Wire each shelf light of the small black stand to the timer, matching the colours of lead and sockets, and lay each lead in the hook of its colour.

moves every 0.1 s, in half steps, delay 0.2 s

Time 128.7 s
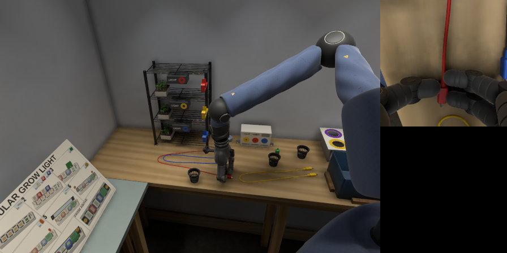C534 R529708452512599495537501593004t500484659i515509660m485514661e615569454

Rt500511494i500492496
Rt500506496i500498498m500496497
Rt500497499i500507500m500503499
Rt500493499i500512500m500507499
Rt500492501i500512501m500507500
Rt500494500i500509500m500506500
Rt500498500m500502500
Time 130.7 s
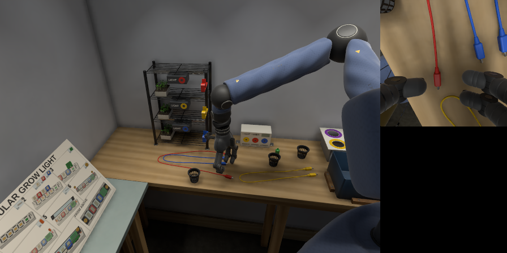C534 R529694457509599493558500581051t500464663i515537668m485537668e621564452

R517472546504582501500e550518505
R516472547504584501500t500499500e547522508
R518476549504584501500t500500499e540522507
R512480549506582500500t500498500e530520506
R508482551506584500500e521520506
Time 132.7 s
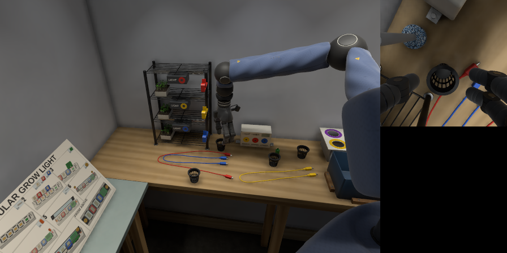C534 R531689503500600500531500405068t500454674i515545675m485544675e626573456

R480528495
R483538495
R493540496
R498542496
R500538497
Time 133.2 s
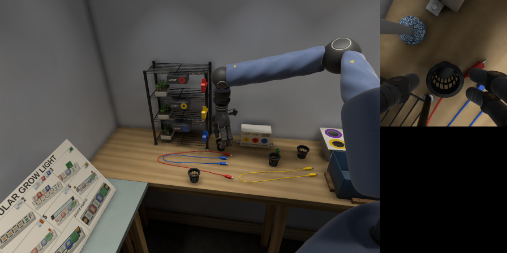C534 R528695503500600500531500405068t500454674i515545675m485544675e623576457

R499524499
hold
hold
hold
R500496497
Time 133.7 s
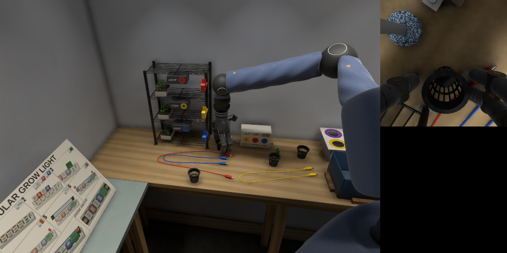C534 R528702503500600500531500405068t500454674i515545675m485544675e623581459

hold
R500496497
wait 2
R500496497t500505493i500495493m500495493
hold
Rt500505492i500495492m500496492
Rt500503495i500496493m500497493
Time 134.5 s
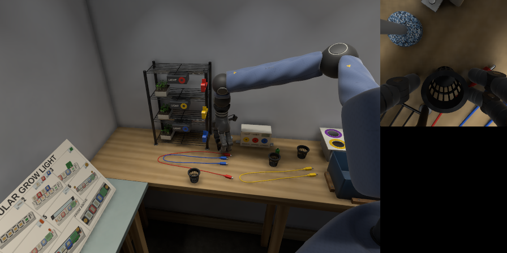C534 R528702503500600500531500405062t500457670i515541672m485541672e623581459

Rt500502496i500496492m500496492
Ri500496494m500496494
Rt500501497i500496497m500496497
Rt500502496i500495499m500495499
Rt500503497i500495500m500495500
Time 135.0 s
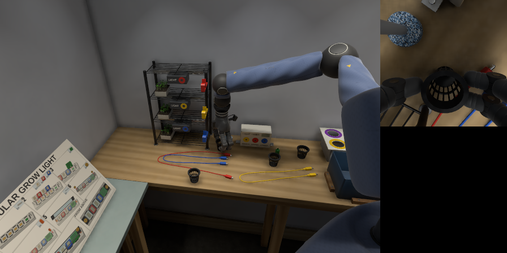C534 R528702503500600500531500405050t500462663i515534660m485534661e623581459

Rt500504498i500495500m500495500
Rt500504499i500495500m500495500
Rt500504500i500495500m500495500
Rt500502500i500495500m500495500
Rt500502500i500499500m500499500
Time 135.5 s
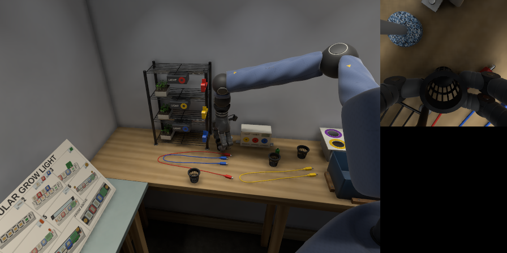C534 R528702503500600500531500405039t500466659i515528660m485528660e623581459

Rt500504499i500499499m500499499
Rt500506497i500498498m500498498
R500494503t500506498i500497498m500497498
R502486515t500506498i500495498m500495498
R504484531
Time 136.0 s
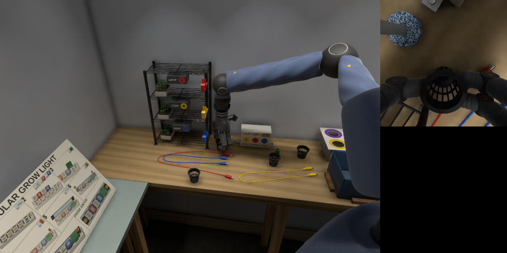C534 R528702503500600500531500405036t500468658i515527660m485527660e623581459

R507490542e482500499
R507500539e480504501
R504508525e485514505
R502510513
R500506503
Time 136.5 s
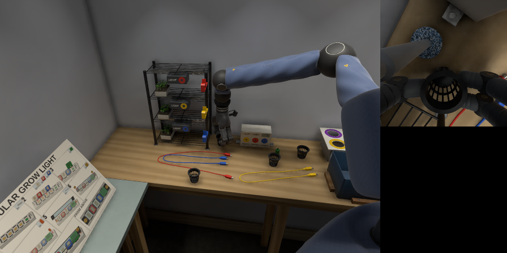C534 R530701512500600500531500405035t500469658i515527660m485526660e621580459

hold
hold
Rt500503499i500498499m500498499
Rt500501500i500499500m500499500
Rt500498500i500502500m500502500
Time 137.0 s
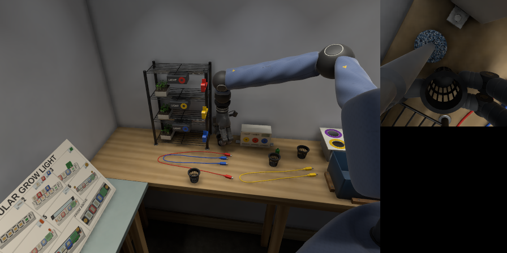C534 R530702513500600500531500405035t500469658i515527660m485526660e620581459

Rt500497500i500503500m500503500
Rt500496500i500504500m500504500
Rt500494503i500509504m500510504
Rt500492511i500509511m500510511
Rt500491513
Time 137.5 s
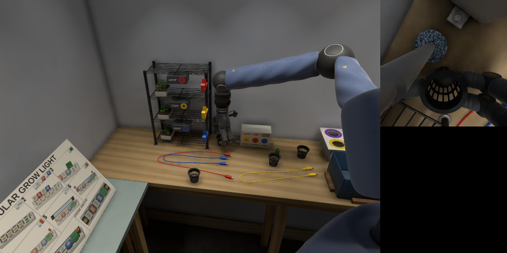C534 R530702513500600500531500405042t500465658i515530660m485530660e620581459

Ri500507508m500507508
Ri500505504m500505504
Ri500504503
hold
hold
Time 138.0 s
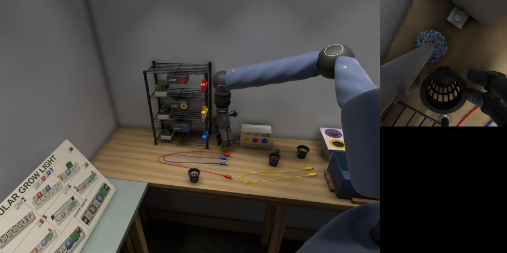C534 R530702513500600500531500405066t500455672i515543673m485543673e620581459

Rt500501499
Rt500500499
hold
hold
R500460497t500500501
R498428493500504500500t500503497i500496494m500495494
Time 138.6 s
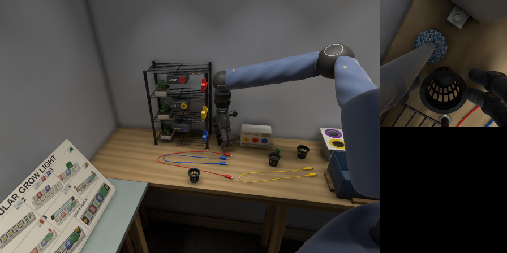C534 R530702513500600500531500405066t500455671i515544674m485544673e620581459

R498420476500528500500t500509491i500488486m500488487
R501442455500552500500t500512487i500488487m500488488
R502456442500572503500t500509490i500490492m500490493e537498499
R500466438500582503500t500505495i500491498m500491498e538504500
R503470438499586504500t500502499i500495500m500494500e537508501
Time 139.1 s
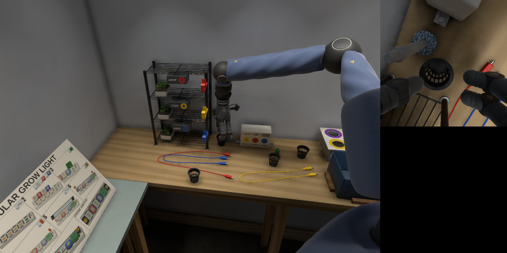C534 R530689509499600501512501401047t500463664i515533662m485533662e624576457

R505474442499584504500t500503500i500495500m500495500e534510501
R512480446500588503500t500506500i500495500m500496500
R512486451500588503500t500506500i500496500e528512502
R515492460500584503500e520488494
R516496465501582501500t500504500e514480491
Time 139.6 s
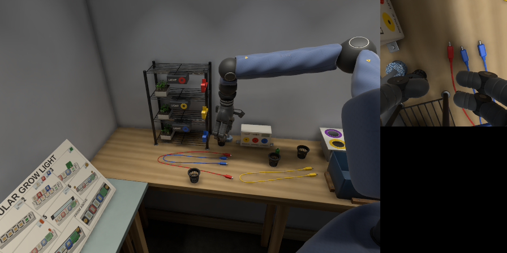C534 R532682494497600504441501419030t500471659i515524660m485524660e635576456

R516498468501582501500t500500499i500499499m500498499e505470486
R512502473501584501500t500501500i500499500m500499500e495458482
R509502478501584501500e485460484
R504504481503584500500t500502500i500500501m500501500e475464485
R501508484503586500500e472486495
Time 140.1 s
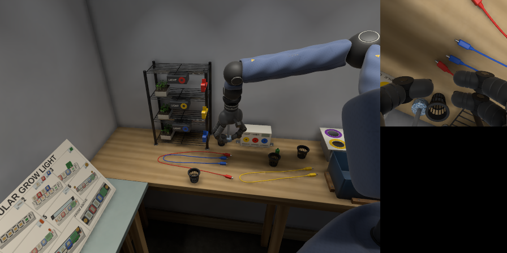C534 R536682485500600508401500489023t500475658i515521660m485521660e638567452

R495510487503586500500t500501500e470504505
R488514492501588499500e455496502
R477516498503586497500e441496502
R465516500503586497500e434514510
R458520502503582497500e437534518
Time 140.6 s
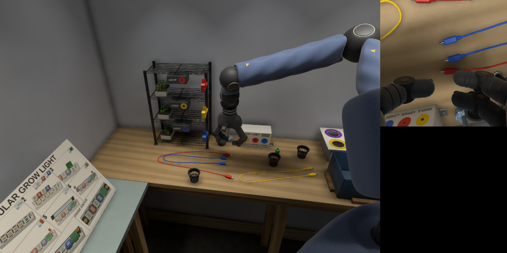C534 R536685483506600508417500556022t500477658i515521661m485522660e631564451

R468540503503564497500e447546522
R479560502501538499500e466550523
R491550498500516500500
R497498497500500500500
hold
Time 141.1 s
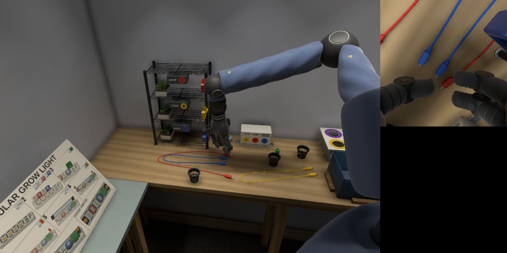C534 R528692484512599504463500593022t500477659i515521661m485522660e617570454

R496496499
hold
hold
R500512473507502507500
R504526452513506512500
R504534449513506512500
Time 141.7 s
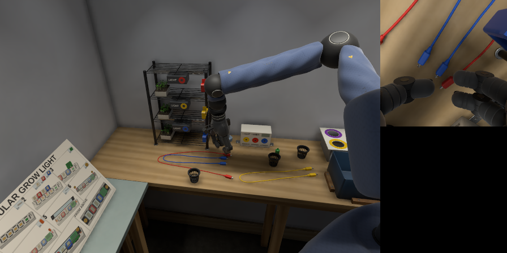C534 R528692484512599504464500593022t500477659i515521661m485522660e617570455

R496534461509504508500e513522509
R486540474504502504500e491524510
R482542487
R486540492
R491530489e498548517
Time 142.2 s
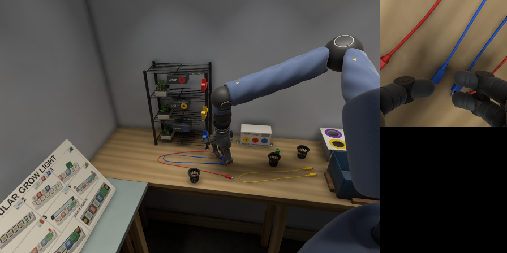C534 R527701474505599513468489594022t500477659i515521661m485522660e622574457

R496516478e517578526
R499506466e528612534
R501502466i500500499e527626533
R502500474500498500500e516590521
Re506542508
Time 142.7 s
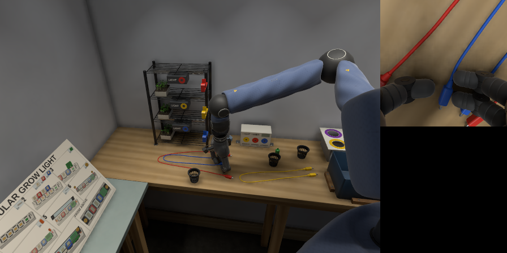C534 R525708470504599513468489594021t500478658i515521661m485522660e623590462

R498498493t500498502
Rt500498501
Rt500497502
hold
hold
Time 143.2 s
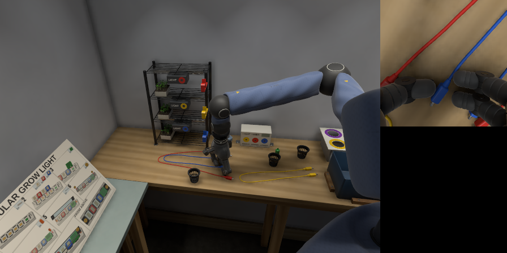C534 R525708467504599513467489594021t500478658i515521660m485522660e626600464

Rt500497502
R501496499
R503478503e503474494
R505460513t500497502e502438486
R510454534t500499500e505420480
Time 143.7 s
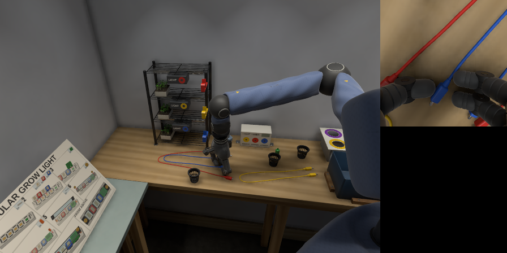C534 R525708467504599513467490594022t500477658i515521660m485522660e626600464

R518466552501502499500t500501499e508420477
R521472563e505422474
R521474560t500502499e502428474
R513480536500500500500e501458484
R505490513e500486494
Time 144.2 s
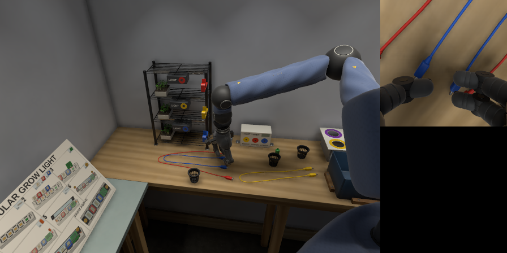C534 R529700477505599513468489594023t500476659i515521660m485522660e626581459

hold
hold
R490516502501500499500t500497500i500503500m500503500
R483534506501502496500
R482540508501502496500
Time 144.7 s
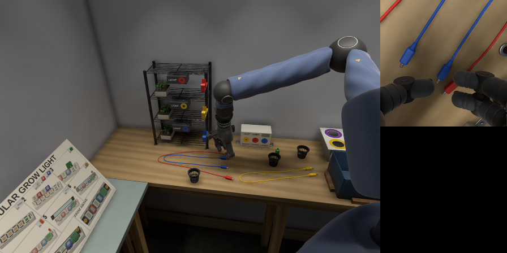C534 R530698482505599513468490594022t500477659i515521660m485522660e627575457

R486532503503502497500
R496526499
R500522497e492516506
R500512497
hold
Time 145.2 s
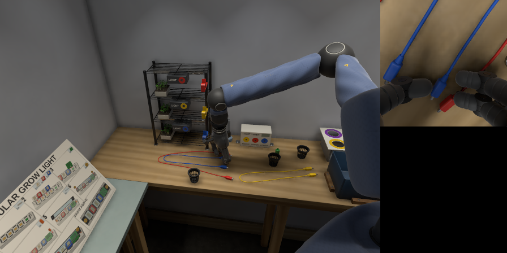C534 R528707484508599514469490594028t500474659i515524660m485524659e620581459

R499506499m500501502
hold
R499504499500500500500
Rm500502502
Rt500503501i500496500m500497501
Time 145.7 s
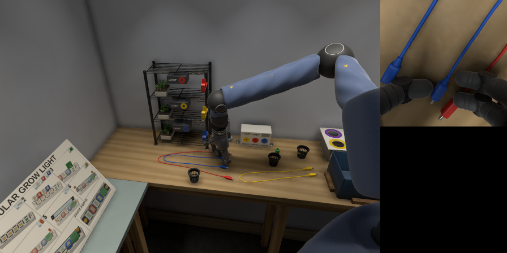C534 R527708484508599514468489594027t500474657i515524660m485524659e619581459

Rt500504501m500496501
Rt500504501i500496500
Rt500503501i500496500m500496500
Rt500502501i500496500m500496500
Rt500502501i500496500m500495500
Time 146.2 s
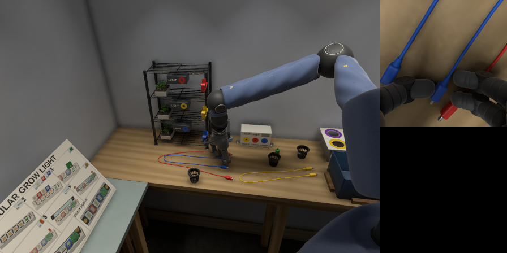C534 R527708484508599514468489594020t500478657i515521660m485520660e619581459

Rt500502501i500495500m500495500
Rt500503501m500495500
Ri500496500m500495500
Rt500503501i500496500m500495500
Rt500498501i500496500m500501500
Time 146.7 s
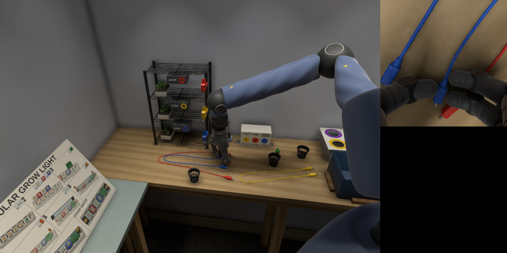C534 R527708484508599514468490594010t500482657i515514660m485514660e619581459

Ri500495500m500501500
Ri500495500
hold
Ri500496500
Ri500495500
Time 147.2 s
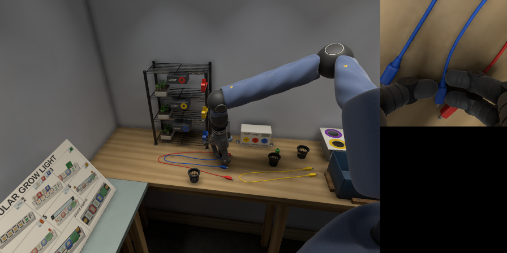C534 R527708484508599514469489594008t500481657i515510660m485514660e619581459

Rt500503500i500499500m500497499
Rt500509497i500495497m500493496
Rt500514494i500491495m500488494
Rt500515492i500489493m500487493
R501498496i500489494
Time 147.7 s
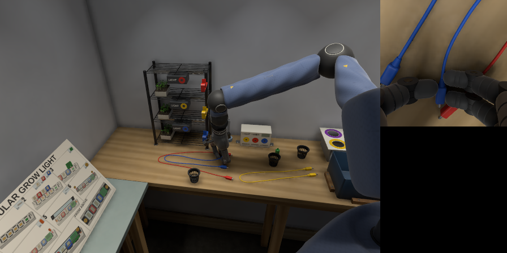C534 R527708484508599514469489594006t500482658i515509660m485513660e620581459

R507478493i500489494
R516452485500498500500
R529436475500492500500t500511494i500491495m500490495e539462484
R542436463499482499500t500510495i500492496m500491496
R558442452497464497500
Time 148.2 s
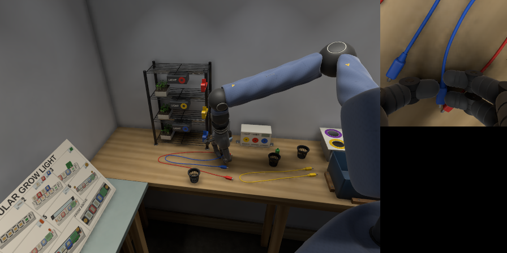C534 R529704483508599514468490594005t500483658i515508659m485512660e622578458

R570448448494452497500t500512494i500490495m500489495
R579454447493446496500t500514493i500489494m500488494e594470475
R579460456494446495500t500515491i500488493m500487493e591474472
R578472471494446495500e590484474
R579486491494448495500e590500477
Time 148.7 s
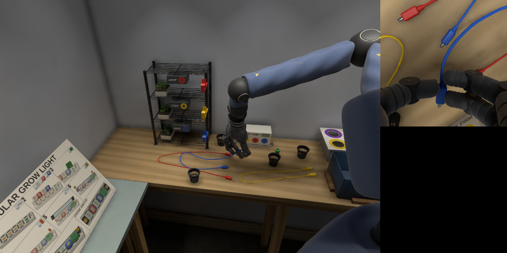C534 R545690472504599513439492579005t500483658i515508660m485512660e642568452

R581500515496450496500e586512481
R583514533496450496500e583522484
R584524548497452494500e574528487
R579530553497456494500e562532489
R560540553498468496500e544534497
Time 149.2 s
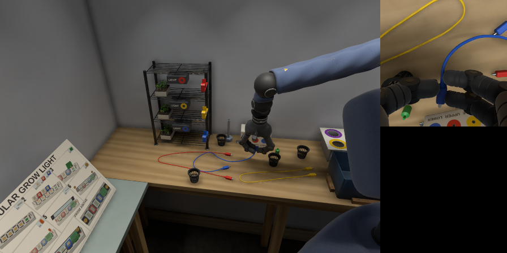C534 R568689473502599511408498539004t500483658i515508660m485512660e669569445

R537542545500482497500e521532506
R517530526
R503510508501498499500
Rt500514492i500489494m500488494
Rt500511494i500491495m500490495
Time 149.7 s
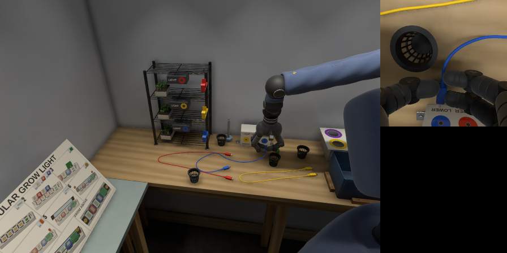C534 R580698484502600509402500519004t500483658i515508660m485512660e675574445

R500496497
R499496501500498500500t500513493i500490495m500489494
R501498520499494501500t500515491i500487493m500486493
R501498537496492502500t500516491
R504498539496494502500
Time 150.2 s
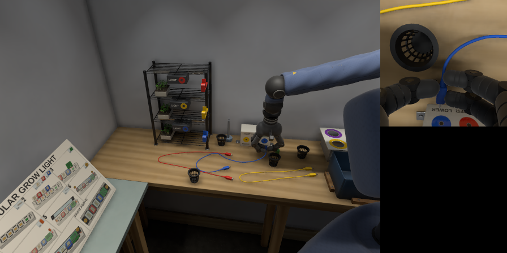C534 R580698485502600509402500518004t500483658i515508660m485512660e675575445

R504496531
R504496522500498500500
R502496518
R502496518e493500502
R504496520t500517489i500486492m500485491
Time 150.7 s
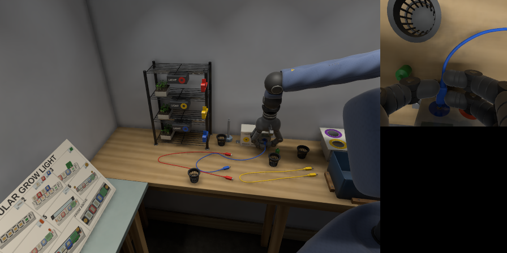C534 R581698493501600507401500514004t500483659i515508660m485512660e674576446

R502496515t500519488i500484491m500483490
Rt500521486i500483490m500481489
R500496508t500522485i500482489m500481488
hold
hold
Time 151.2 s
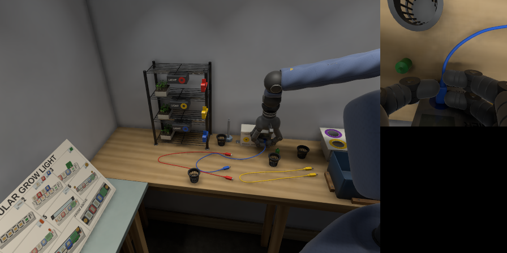C534 R581698495501600507401500514004t500483659i515508660m485512660e673576446

R499496504
R499496501m500481489
Rt500516490i500489493m500487492
Rt500504497i500503498m500500497
Rt500494500i500512500m500509499
Rt500493501i500514501m500510500
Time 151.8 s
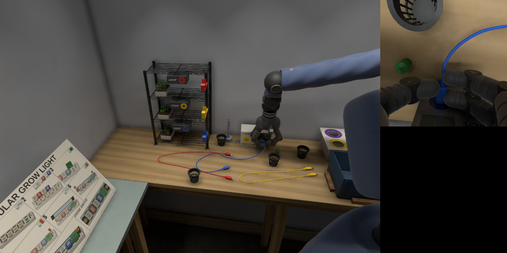C534 R581698495501600507401500514004t500483659i515508660m485512660e673576446

R499494499t500492501i500513501m500510500
Rt500497500i500505500m500505500
Ri500501500m500502501
Rm500499501
Rt500501500
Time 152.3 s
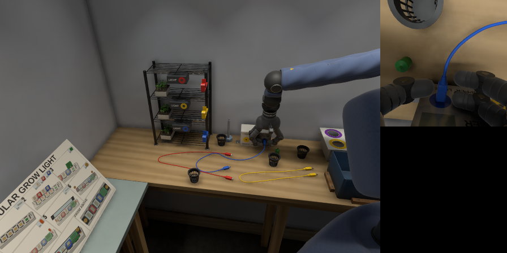C534 R582698496501600507401500514024t500476659i515523660m485523660e673576446

hold
hold
R495470487
R493442475
R487434452500494500500e509468481
R482446440501484499500
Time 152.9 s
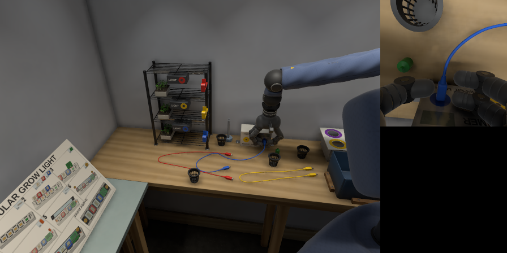C534 R581695495501600507401500514022t500477659i515522660m485522660e674575445

R477466457501462499500
R472482483500438497500
R470494500499422499500e483490504
R468496503499418499500e482488502
R469494501501418499500e485490502
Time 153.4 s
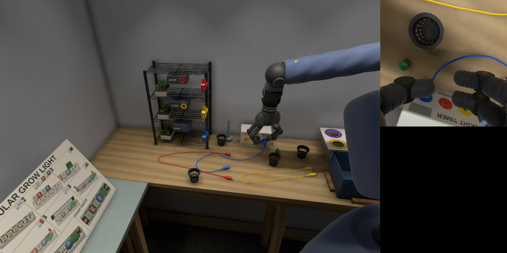C534 R576685486499600508402501481022t500477659i515522660m485522660e674568442

R470494500503418500500e485492502
R469492501503418500500
R469494501503418500500e492520514
R469496504501416499500e492526517
R470496505500416500500e486512512
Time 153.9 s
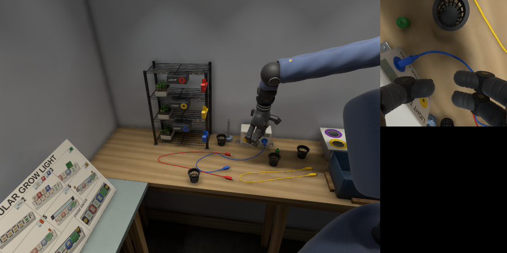C534 R568684487495600506441502419022t500477659i515522660m485522660e669564442

R468494503501416501500e476494505
R467494500503418503500e478496507
R469496501503418500500e482520516
R470498503503416500500
R469498504501416501500
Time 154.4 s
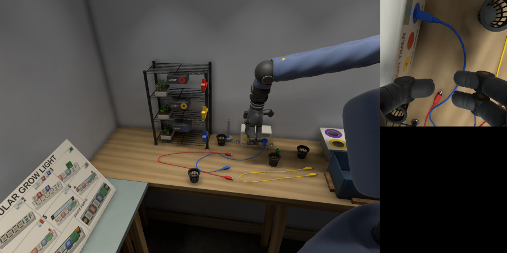C534 R560684488492600502511503401022t500477659i515522660m485522660e664565445

R468496503501418501500
R469498501501420501500
R469498501503418503500e465508514
R468500503503418503500e465514517
R469502504501416501500e455502513
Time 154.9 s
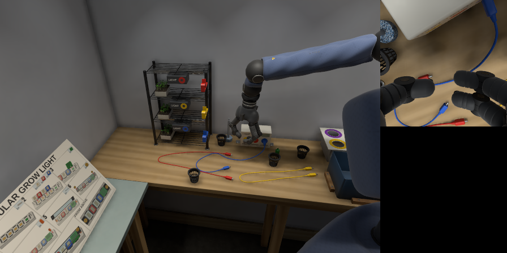C534 R552684489492600496576504435022t500477659i515522660m485522660e656565447

R466502504501416501500e442486507
R462504503501418501500e444500511
R459506503500420503500e444516516
R458514505499418501500
R455516505500418503500
